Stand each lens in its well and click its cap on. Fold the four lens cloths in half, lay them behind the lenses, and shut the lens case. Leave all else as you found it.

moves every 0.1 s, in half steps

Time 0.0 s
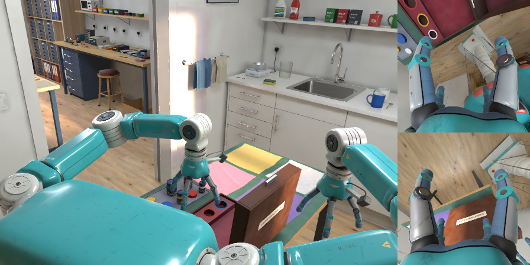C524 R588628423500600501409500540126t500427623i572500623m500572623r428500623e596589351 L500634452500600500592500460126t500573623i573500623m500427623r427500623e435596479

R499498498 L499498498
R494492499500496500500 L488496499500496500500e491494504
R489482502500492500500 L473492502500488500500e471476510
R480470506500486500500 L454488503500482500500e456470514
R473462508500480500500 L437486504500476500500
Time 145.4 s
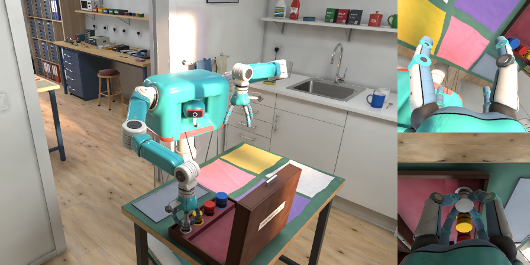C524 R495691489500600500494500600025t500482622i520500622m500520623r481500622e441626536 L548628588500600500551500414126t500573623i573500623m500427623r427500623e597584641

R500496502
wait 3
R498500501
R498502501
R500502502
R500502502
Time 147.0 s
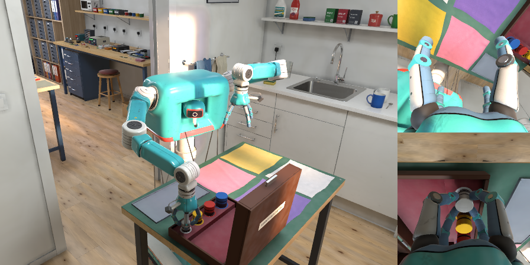C524 R495692489500600500494500600031t500479623i523500622m500523623r478500622e441627537 L548628588500600500551500414126t500573623i573500623m500427623r427500623e597584641

Rt500490500i510500500m500509499r490500500
Ri508500501m500508500r491500501
hold
hold
hold
hold
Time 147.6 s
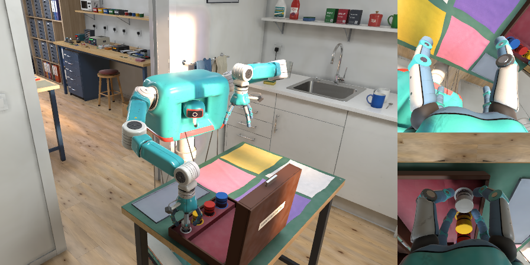C524 R495692489500600500494500600049t500469623i531500623m500531623r469500623e441627537 L548628588500600500551500414126t500573623i573500623m500427623r427500623e597584641

R500474502
R500452502
R501436504500498498500 L501498502
R505428514500496498500 L505500503
R515430534500492500500 L516502504500496500500
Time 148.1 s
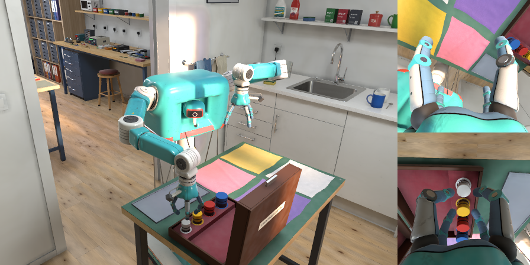C524 R496678491501600500492500600049t500469623i531500623m500532623r469500623e438621536 L549628588500600500552500414126t500573623i573500623m500427623r427500623e598584641

R524436555500486500500 L526504504500494500500
R530444571500482500500 L529508507500494500500
R535448576500480500500 L529510509498494500500
R533456576502480500500 L525510514498492500500
R530462575502480500500 L522510522500492500500
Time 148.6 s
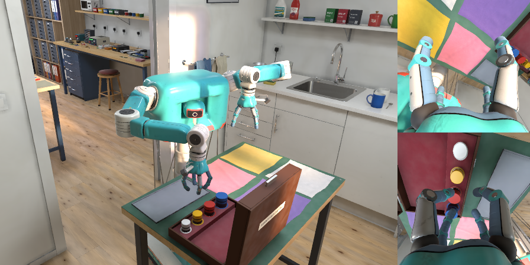C524 R504664510500600500475500597049t500469623i531500623m500532623r469500623e436614536 L557631591500600499557500418126t500573623i573500623m500427623r427500623e603586645

R526468574500480500500 L520512527500494498500
R525468576500482500500 L519512531500494498500
R526468580502482499500 L520514536500492500500
R524472582502482499500 L522516538500492500500
R521474583500480500500 L523518540500492500500
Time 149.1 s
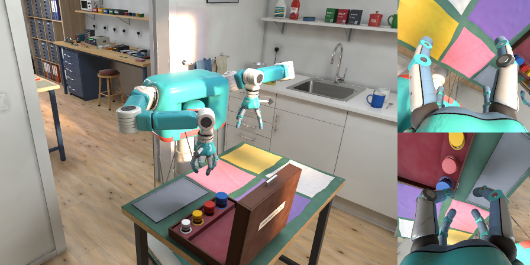C524 R511657531501600500458500591049t500469623i531500623m500532623r469500623e438610536 L563636600500600499563499422126t500573623i573500623m500427623r427500623e610587653

R521476585500480500500 L522518544500492500500
R523478586502480500500 L522518544500492500500
R525478584500480500500 L522518544500492500500
R525480584500480500500 L523520542502492500500
R525480584502482500500 L521518542500492500500
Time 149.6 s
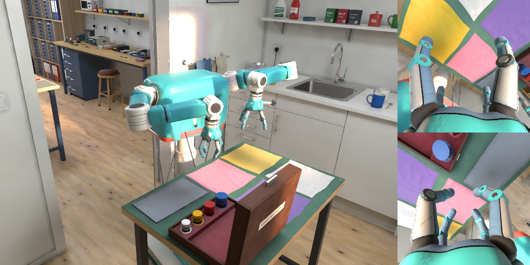C524 R518652554500600500441500581049t500469623i531500623m500532623r469500623e446608536 L570642611500600500569500427126t500573623i573500623m500427623r427500623e617590664

R526482580502482500500 L519516540500492500500
R528484581500480500500 L519516540500492500500
R530486581500480498500 L519518540500492500500
R531488579500480498500 L518516537500492500500
R524490563500484500500 L513512530500494500500
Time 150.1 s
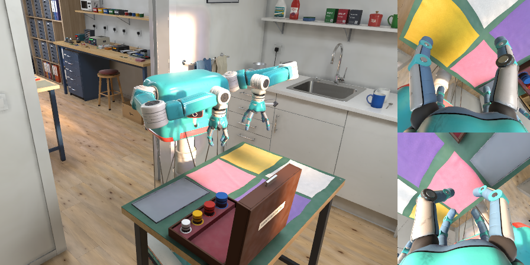C524 R526649576501600500427500569049t500469623i531500623m500532623r469500623e461606540 L575647621500600499574499433126t500573623i573500623m500427623r427500623e622592676

R515494543500490500500 L508508520500496500500
R508496520500494500500 L502502509
L499500504
L500498502
R498498501
Rt500499501i501500500r499500500
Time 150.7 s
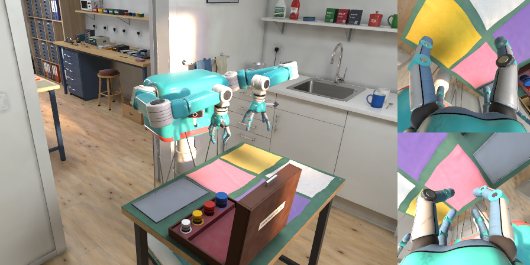C524 R527648579500600500425500566049t500469623i531500623m500532623r469500623e465605542 L576648623500600499575499434126t500573623i573500623m500427623r427500623e623593679

Rt500493503i510500502m500506502r490500502
Rt500483504i531500502m500519504r469500502
Rt500468502i546500496m500532502r454500496
Rt500469499i549500488m500534498r448500486
Rt500475496i534500487m500525496r461500483
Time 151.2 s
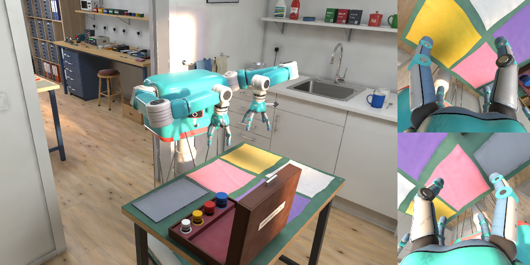C524 R527648579500600500425500566105t500440627i572500623m500559627r427500623e465605542 L576648623500600499575499434126t500573623i573500623m500427623r427500623e622593678

Rt500486496i519500490
Ri511500492
Ri508500494r495500496
Rt500501500i506500495
Rt500501500 Li504500498r496500498
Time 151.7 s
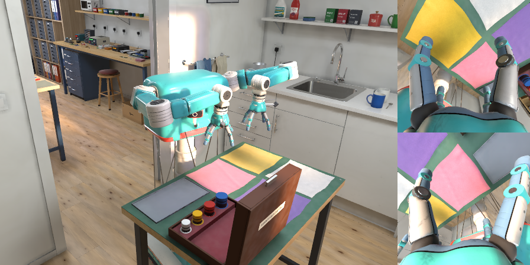C524 R527648579500600500425500566126t500426623i596500609m500572623r404500608e465605542 L576648623500600499575499434126t500573623i573500623m500427623r427500623e623593678

Li511500494r489500494
Ri501500499 Li516500491r484500491
Li519500488r481500488
hold
Li509500493r491500493
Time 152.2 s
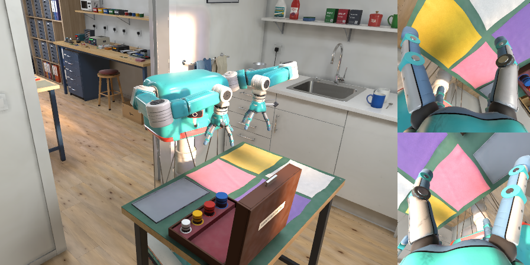C524 R527648579500600500425500566126t500427623i595500610m500572623r403500608e465605542 L576648623500600499575499434126t500573623i592500612m500427623r408500612e623593678

hold
hold
B499500500
B491500500
B476500500
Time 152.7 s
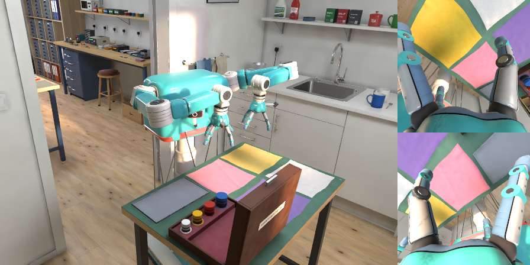C524 R527649580500600500425500566126t500427623i595500610m500572623r403500608e464605543 L575649623500600500575500433126t500573623i596500609m500427623r404500609e622593680

B462500501
B453499503
B451499503
B456499503
B467499503
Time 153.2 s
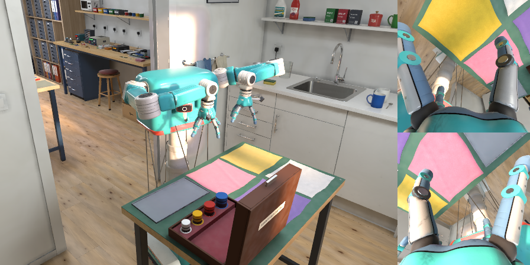C524 R512648600500600500425500566126t500427623i595500610m500572623r403500608e451605562 L561648644500600499575499433126t500573623i596500609m500427623r404500609e608593698

B481499502
B494499498
B499499489
B500499476
L495496503 B500499463
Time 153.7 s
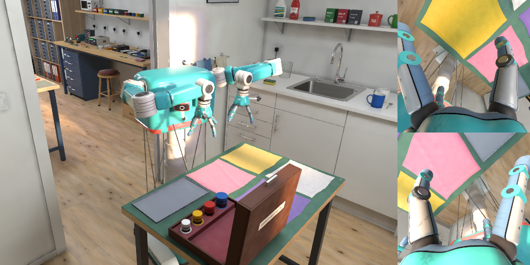C524 R508649602500600500427500568126t500427623i595500610m500572623r403500608e445605567 L558649645500600499573500431126t500573623i596500609m500427623r404500609e606593699

B500498454
R498498500 B501496445
B501495437
L499498498 B501494432
R500496502500502500500 B500491431
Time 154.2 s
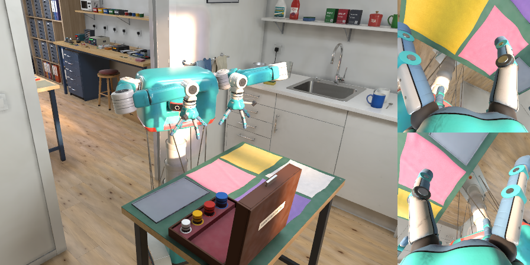C524 R491648597500600500443500582126t500427623i595500610m500572623r403500608e422605575 L549648628500600499557499418126t500573623i596500609m500427623r404500609e607593670

B500489428
R500498500 B501486423
B502484421
B502482425
R500498500 B503479431
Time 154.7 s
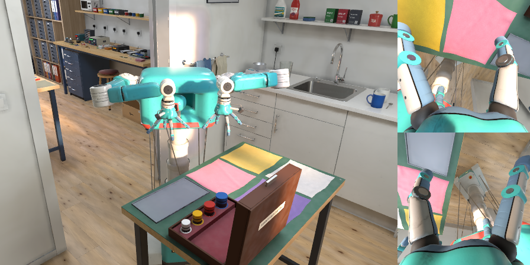C524 R467648595500600500470500595126t500427623i595500610m500572623r403500608e395605594 L531648608500600499531499405126t500573623i596500609m500427623r404500609e599593632

B503476437
B502474447
B501472454
B501470456
B501468465
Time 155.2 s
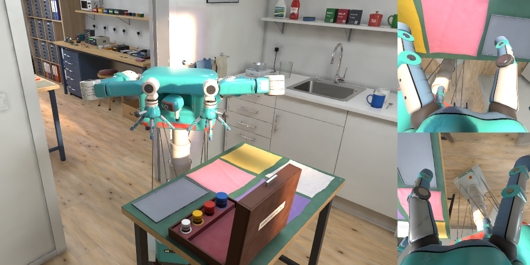C524 R449648598500600500492500600126t500427623i595500610m500572623r403500608e378605612 L514648596499600499509499400126t500573623i596500609m500427623r404500609e586593603

B500467477
B500465487
R505496505500498500500 B500465492
B507464499
L500498502 B520464502
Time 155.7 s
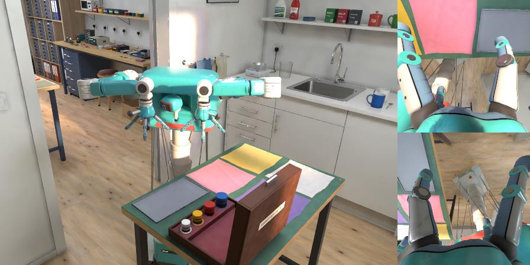C524 R444648598500600500497500600126t500427623i595500610m500572623r403500608e373605617 L509648592499600499502499400126t500573623i596500609m500427623r404500609e580593593

B534465514
B545466519
L503500495 B552467520
R501496502 B555468521
B553469522
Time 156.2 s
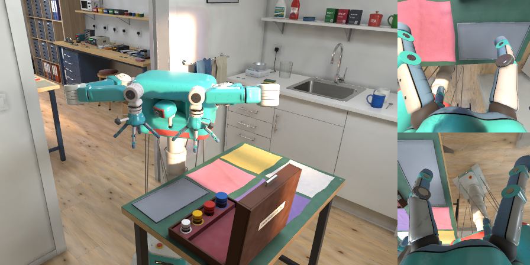C524 R436649575500600500500500600126t500427623i595500610m500572623r403500608e366605594 L501648568499600500499500400126t500573623i596500609m500427623r404500609e573593566

B547470522
B536470522
B523470523
B509470525
B501470531
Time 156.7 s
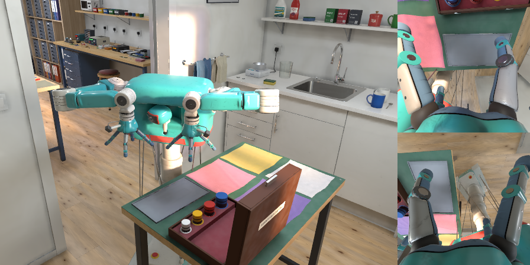C524 R432648555500600500499500600126t500427623i595500610m500572623r403500608e363605576 L497648549500600500501500400126t500573623i596500609m500427623r404500609e570593552

B499472530
B499474526
B500474539
B500475550
R505496503 L505496505 B500477557
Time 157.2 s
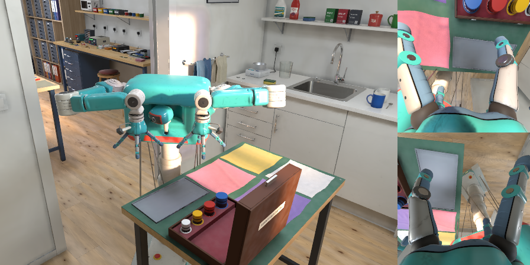C524 R443648552500600500485500599126t500427623i595500610m500572623r403500608e372605562 L509648555500600499515499401126t500573623i596500609m500427623r404500609e580593567

L501498502 B500479563
B501481569
B501483574
L502498500 B502486577
B503489577
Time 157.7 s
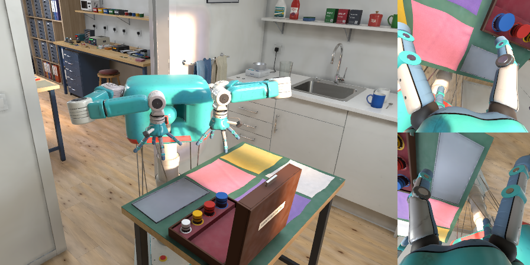C524 R465648549500600500460500592126t500427623i595500610m500572623r403500608e393605541 L527648569500600499540499408126t500573623i596500609m500427623r404500609e593593599

B503491579
R502498500 B504494578
R501498502 B504497572
B505499566
B505501560
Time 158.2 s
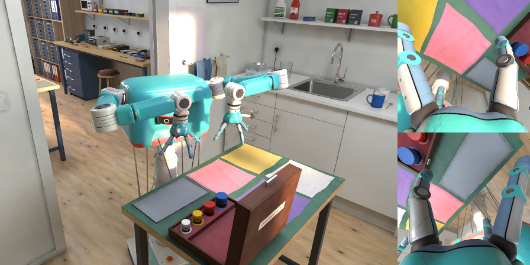C524 R488648552500600500437500577126t500427623i595500610m500572623r403500608e421605524 L542648587500600499563499422126t500573623i596500609m500427623r404500609e598593634

B505503553
B504505544
B503507533
B502508521
B501509510
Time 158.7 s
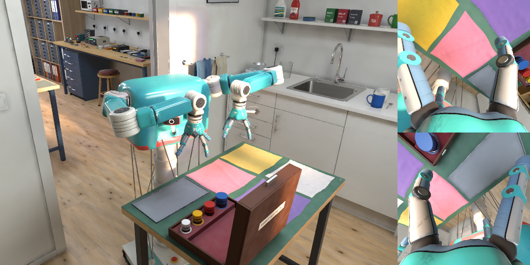C524 R500649554500600500426500567126t500427623i595500610m500572623r403500608e438605517 L549648597500600499574500433126t500573623i596500609m500427623r404500609e596593652

R496496501 L498496501
hold
hold
hold
hold
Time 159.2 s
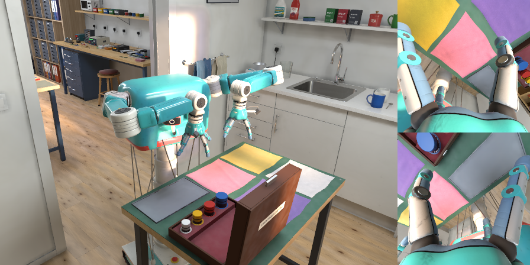C524 R500648554500600500426500567126t500427623i595500610m500572623r403500608e438605516 L549648597500600499574500433126t500573623i596500609m500427623r404500609e596593652

hold
R500500502 L498500501 B500500500
R500510502e500512500 L500510502e505528497
R500526500e500528498 L500526500e508558494
R498540501e501542496 L500540502e508574492
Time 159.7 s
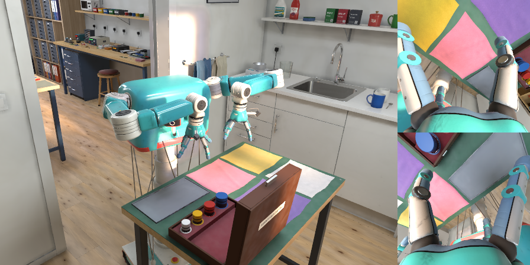C524 R501652553500600500426500567126t500427623i595500610m500572623r403500608e438608516 L550652597500600499574500433126t500573623i596500609m500427623r404500609e598599651

R498546501e501546496 L500546502e508572494
R500546500e501546496 L500546500e506568493
R500544500e503546497 L498544500e506566493
R500540502e503544497 L498540501e504564493
R500536502e503542497 L498536501e504564493
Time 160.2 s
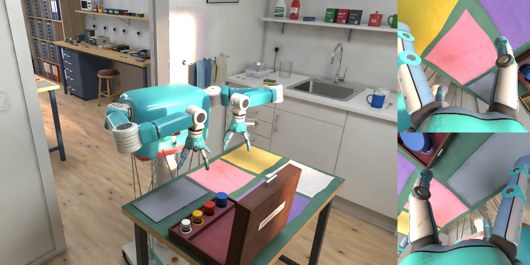C524 R500665553500600500426500567126t500427623i595500610m500572623r403500608e439621515 L549665597500600499574499433126t500573623i596500609m500427623r404500609e599618649

R500524502e503536497 L500526502e504558493
R498508501 Le503538495
hold
hold
hold
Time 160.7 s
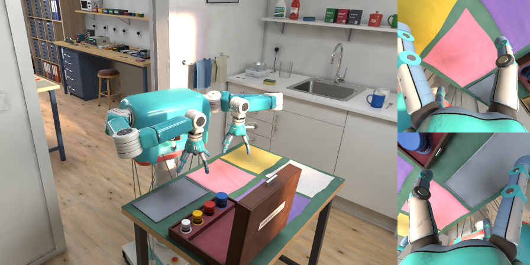C524 R500668554500600500426500567126t500427623i595500610m500572623r403500608e439625515 L549668597500600499574499433126t500573623i596500609m500427623r404500609e600626648

hold
hold
hold
hold
hold
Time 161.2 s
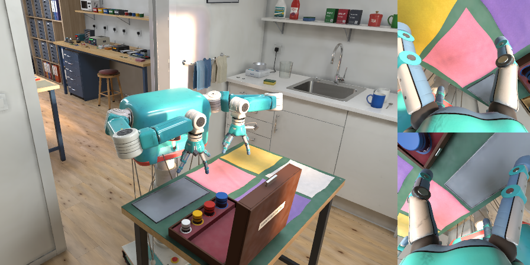C524 R500668554500600500426500567126t500427623i595500610m500572623r403500608e439625515 L549668597500600499574499433126t500573623i596500609m500427623r404500609e600626648

R500498502
Rt500503500m500498500 Lt500497500m500503500
R503500507t500512500m500489500 L500500508t500489500m500511500
R507504516t500513500m500488500 L503504515t500488500m500512500
R511506523t500511500m500489500 L505508522t500489500m500511500
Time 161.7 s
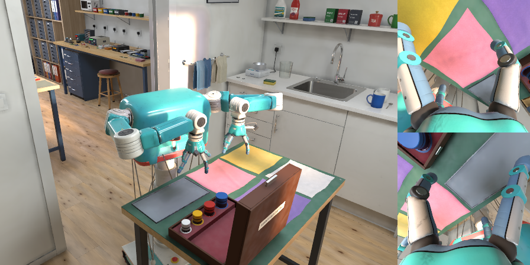C524 R501669555500600500426500567113t500437623i595500610m500563624r403500608e440626515 L550669598500600499574499433114t500564623i596500609m500436624r404500609e600626649

R513510530500502500500t500507500m500490499 L506510526500502500500t500492500m500511500
R515512530t500505500m500489500 L506512526t500494500m500511500
R515514530t500505500m500489500 L506514526t500495500m500511500
R514516528500502500500t500505500m500488500 L504516526t500495500m500511500
R512518526t500507500m500488500 L505516524t500494500m500511500
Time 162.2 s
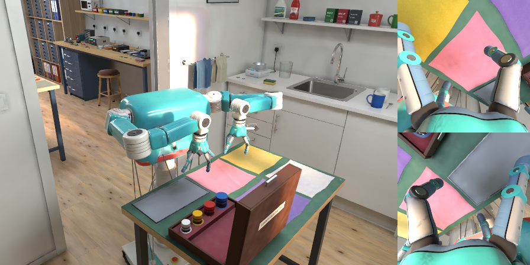C524 R505673563500600500427500568088t500447623i595500610m500548623r403500608e447627518 L552673605500600499573500432088t500554624i596500609m500452623r404500609e601628657

R512518526t500508500i501500499m500488500 L503516521500502500500t500493500m500511500
R513518524t500508500m500488500 L503518521t500492500m500512500
R513518524t500508500m500495500 L501520521t500492500m500510500
R511520521t500507500m500495500 L502520519t500492500m500506500
R510520519498502500500t500511500m500496500 L501520515t500489500m500504500
